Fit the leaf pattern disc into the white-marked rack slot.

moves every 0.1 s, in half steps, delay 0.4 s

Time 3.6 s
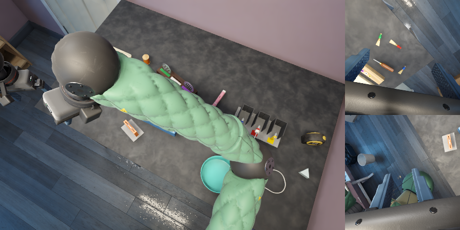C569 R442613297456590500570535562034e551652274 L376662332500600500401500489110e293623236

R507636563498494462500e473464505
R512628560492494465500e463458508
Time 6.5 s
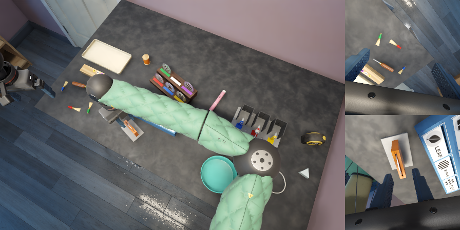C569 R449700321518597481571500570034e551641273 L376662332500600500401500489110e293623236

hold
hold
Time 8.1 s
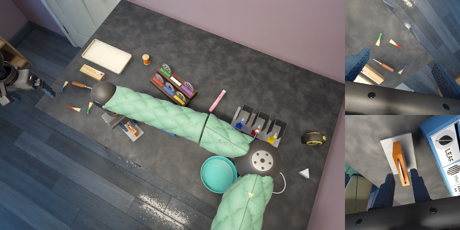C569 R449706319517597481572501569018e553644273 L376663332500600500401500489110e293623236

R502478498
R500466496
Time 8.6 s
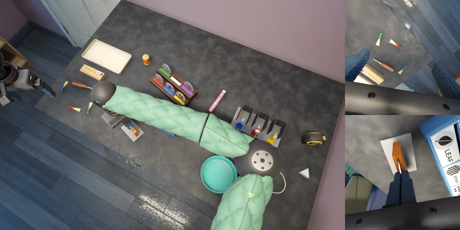C569 R449705319518597481572501569001e553643273 L376663332500600500401500489110e293623236

R511432511e486464498
R523430527e485442492
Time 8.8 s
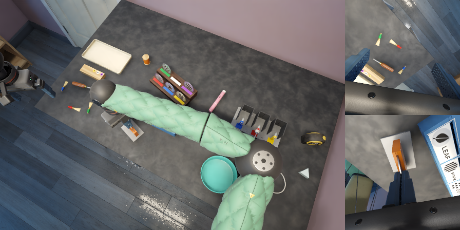C569 R449702319517597481572501569001e553642272 L376663332500600500401500489110e293623236

R541438551500498498500e489454493
R557456569e490478499
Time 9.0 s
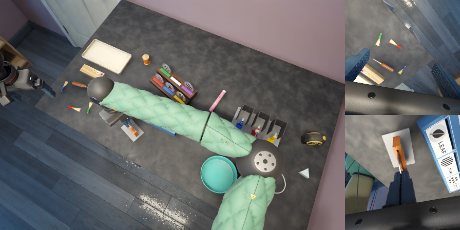C569 R449697319517597481572501569001e553640272 L376663332500600500401500489110e293623236

R566474582500498500500e488472497
R569484586e484478500
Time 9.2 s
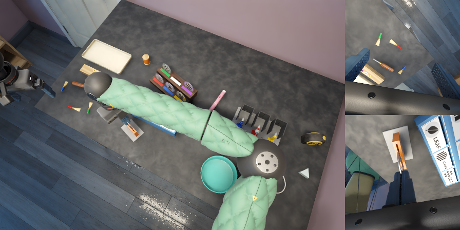C569 R450691320517597481572501569001e553636271 L376663332500600500401500489110e293623236

R567490584502498500500
R569496584502498498500
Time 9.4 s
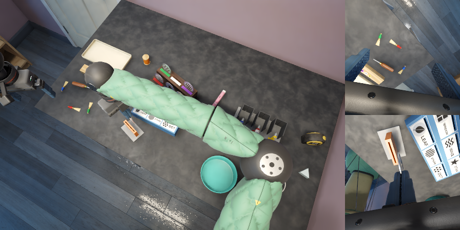C569 R454684325518597481572500570001e553629269 L376663332500600500401500489110e293623236

R571498586502496498500
R569498584
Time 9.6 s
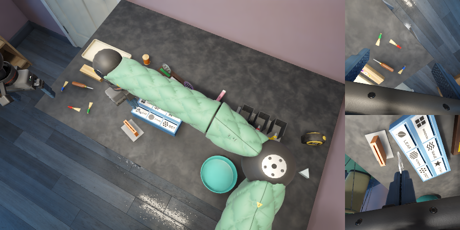C569 R461682334518596481571501570001e553626268 L376663332500600500401500489110e293623236

R568500582
R567502584502498500500
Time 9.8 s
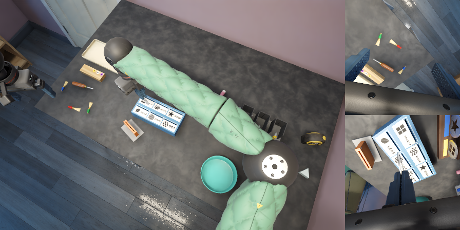C569 R468681343518597481571501571001e553625268 L376663332500600500401500489110e293623236

R564504581502496500500
R558508573
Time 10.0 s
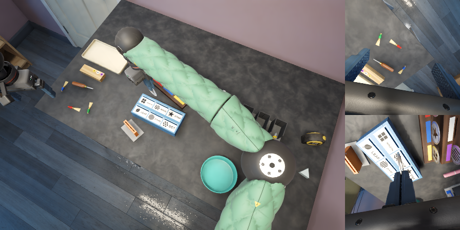C569 R475680353519596481570500571001e552626269 L376663332500600500401500489110e293623236

R543516553
R525518531
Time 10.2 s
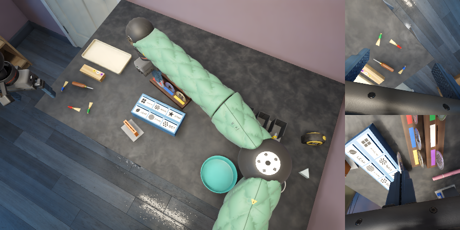C569 R482681362519596481570500572001e550628270 L376663332500600500401500489110e293623236

R513512513
hold
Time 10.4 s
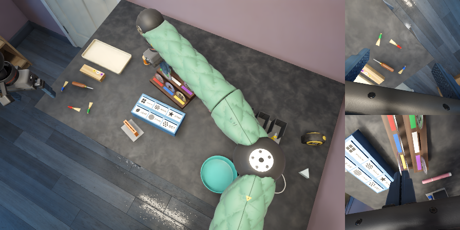C569 R489681371518597482569501573001e547629272 L376663332500600500401500489110e293623236

hold
hold
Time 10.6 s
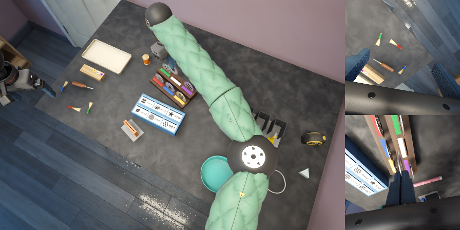C569 R494683377518597482569501573001e545631274 L376663332500600500401500489110e293623236

hold
hold
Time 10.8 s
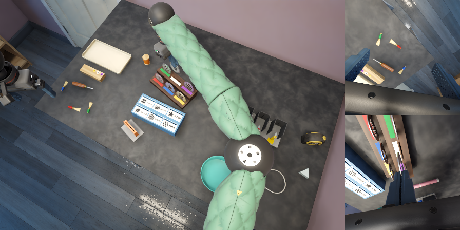C569 R496685379519597482569500573001e544632274 L376663332500600500401500489110e293623236

hold
R498498496
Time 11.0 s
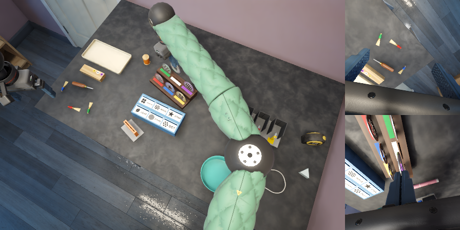C569 R496685379519597482568500573001e544632274 L376662332500600500401500489110e293623236

hold
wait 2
R507508491
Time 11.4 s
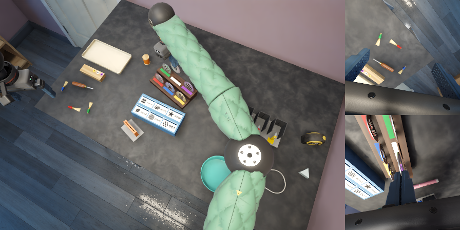C569 R496685379519597482568500573001e544632274 L376663332500600500401500489110e293623236

R513522487
R513540487e491524511
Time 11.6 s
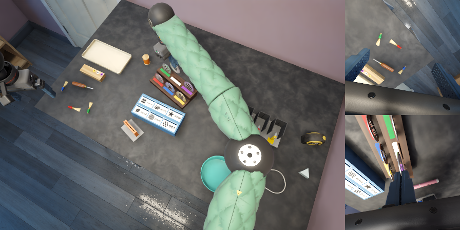C569 R496685379519597482568500573001e544632274 L376663332500600500401500489110e293623236

R507548491500498500500
R503542492
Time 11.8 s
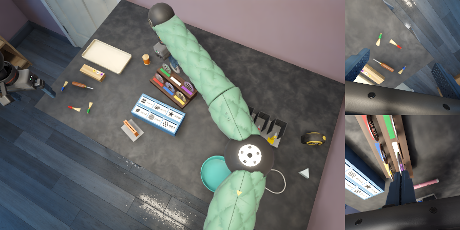C569 R496685379519597483568500573001e544632274 L376663332500600500401500489110e293623236

R500530496
R500514498
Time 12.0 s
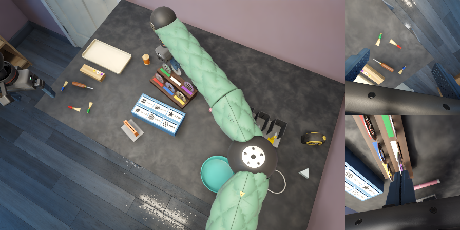C569 R497688378519597482568500573001e546633273 L376663332500600500401500489110e293623236

hold
hold
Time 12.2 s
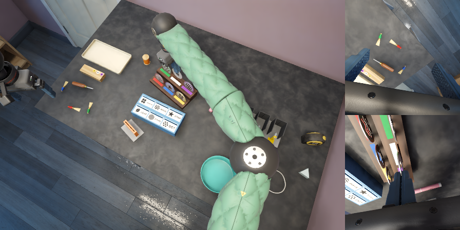C569 R498694377519597482568500574001e547635273 L376663332500600500401500489110e293623236

hold
hold
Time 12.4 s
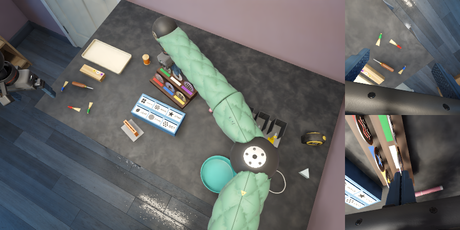C569 R498697377519597483568500574001e548636273 L376663332500600500401500489110e293623236

hold
R500498496
R500500496
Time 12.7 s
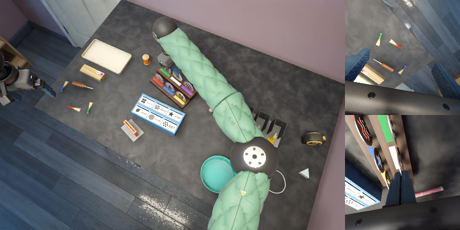C569 R498697377519597483568500574001e548637273 L376663332500600500401500489110e293623236

R500504498
R498506498
R498508498
R500508496
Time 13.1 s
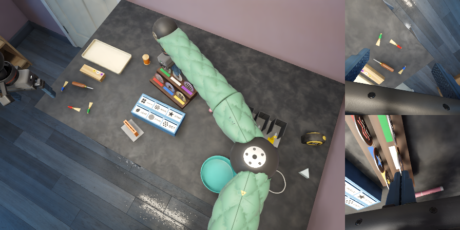C569 R498697377519597483568500574001e548637273 L376663332500600500401500489110e293623236

R500508496
R500508498
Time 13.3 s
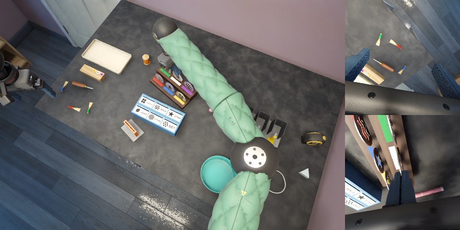C569 R498698377519597483568500574001e548637273 L376663332500600500401500489110e293623236

R498508498
R498506498
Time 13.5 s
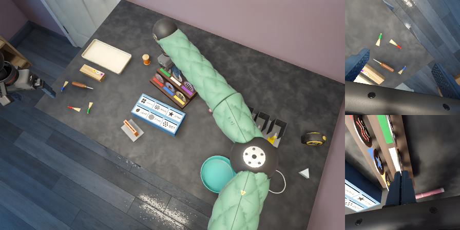C569 R498699377519597483568500574001e548638274 L376663332500600500401500489110e293623236

R500506496
R500496498
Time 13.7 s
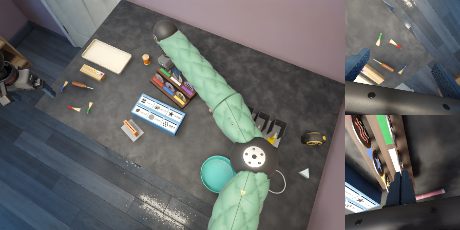C569 R498701377519597482568500573001e549638274 L376663332500600500401500489110e293623236

hold
hold
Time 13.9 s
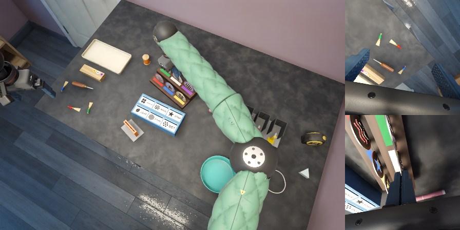C569 R498701377519597483568500573001e548639274 L376662332500600500401500489110e293623236

hold
hold
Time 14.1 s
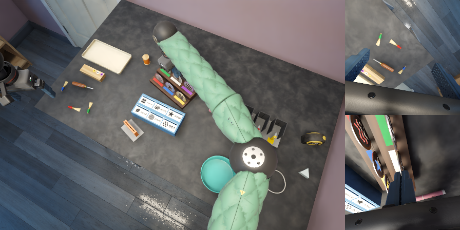C569 R498701377519597483568500573001e548639274 L376662332500600500401500489110e293623236

hold
R500496496500500500525
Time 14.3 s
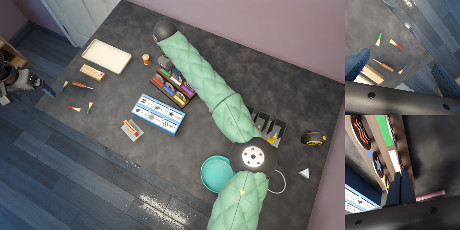C569 R498701377519597483568500574001e548639274 L376663332500600500401500489110e293623236

hold
hold
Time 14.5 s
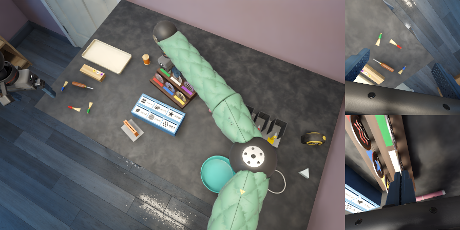C569 R498701377519597482568500573001e548639274 L376663332500600500401500489110e293623236

hold
R498488498
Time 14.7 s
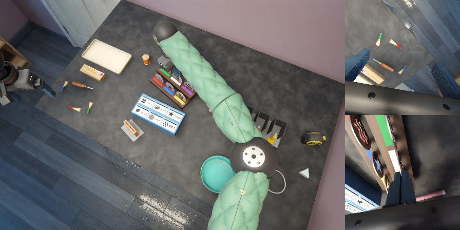C569 R498701377519597483568500573001e548639274 L376662332500600500401500489110e293623236

R498474498
R500452498
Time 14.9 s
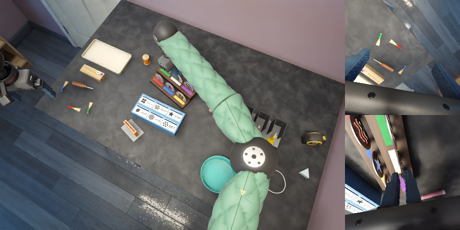C569 R498701377519597482568500573022e549639274 L376663332500600500401500489110e293623236

R500430496
R498416496
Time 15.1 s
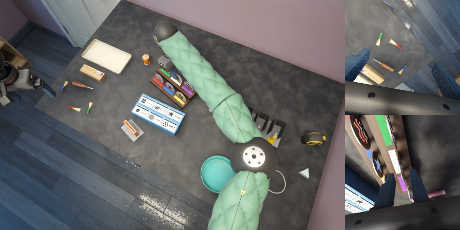C569 R498701377519597482568500573026e549639274 L376663332500600500401500489110e293623236

R498414496
R500428498
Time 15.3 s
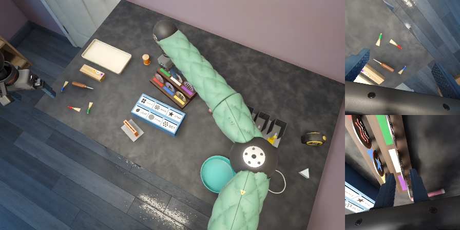C569 R498699377519597482568500574026e548638274 L376663332500600500401500489110e293623236

R500446498
R498466498
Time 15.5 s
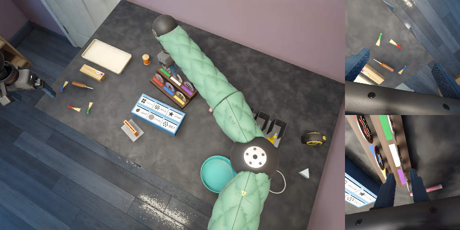C569 R498693377519597482568500574026e548635273 L376663332500600500401500489110e293623236

hold
hold
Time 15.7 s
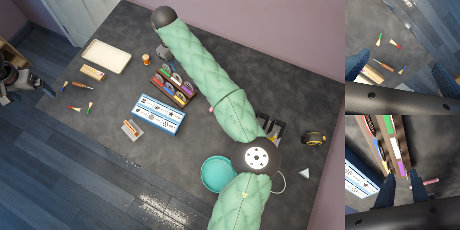C569 R498684377519597483568500573026e547631273 L376662332500600500401500489110e293623236

hold
hold
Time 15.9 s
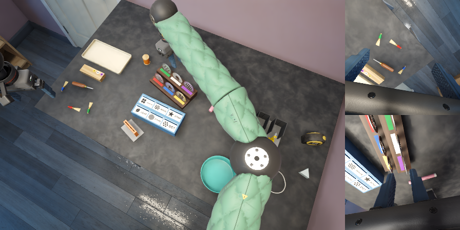C569 R498678377519597483568500573026e546629272 L376662332500600500401500489110e293623236

hold
hold
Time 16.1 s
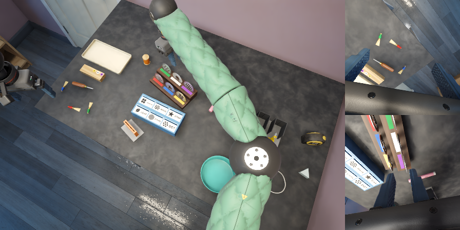C569 R498676377519597482568500573026e546628272 L376663332500600500401500489110e293623236

hold
hold
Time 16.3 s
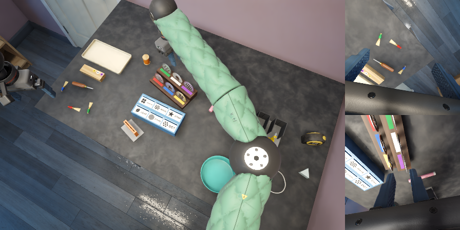C569 R498676377519597482568500573026e546628272 L376663332500600500401500489110e293623236

hold
hold
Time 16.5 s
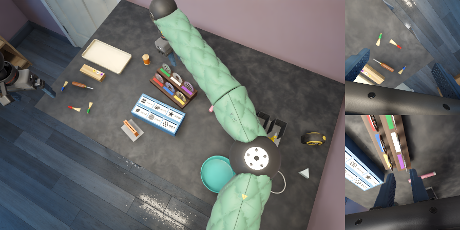C569 R498676377519597482568500573026e546628272 L376663332500600500401500489110e293623236

hold
hold
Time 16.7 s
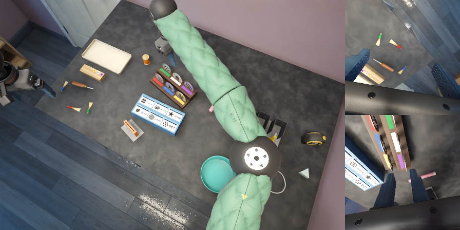C569 R498676377519597482568500573026e546628272 L376663332500600500401500489110e293623236

hold
hold
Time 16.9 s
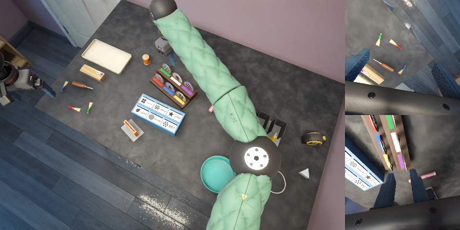C569 R498676377519597482568500573026e546628272 L376663332500600500401500489110e293623236

done
